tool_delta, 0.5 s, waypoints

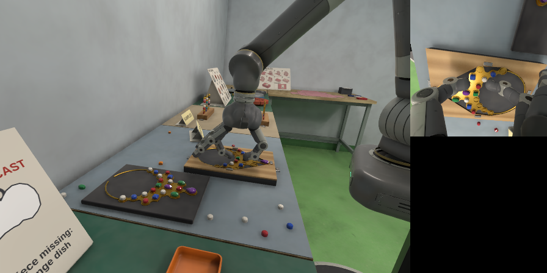R 113 285 634, -1 100 0, -99 -1 14, 30, tips 0 -29 159, 30 124 157, 0 24 160, -30 125 156. Base. Camera 1134, 2 33 94, 100 -5 0

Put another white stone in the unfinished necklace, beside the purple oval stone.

R659397510492499500498t500502499m500500500r500499500 B500500500
